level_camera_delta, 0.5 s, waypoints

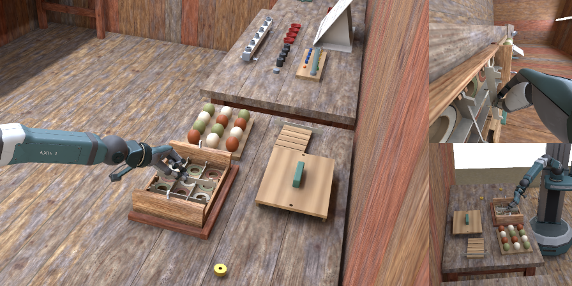R -39 800 1077, 75 65 -13, 28 -13 95, 0, tips 16 41 124, 16 54 125, 7 45 62. Base. Camera 858, 3 54 84, 100 -6 0

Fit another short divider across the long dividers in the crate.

R500512500500500500500t502510496i501489496m500500500 B500500500
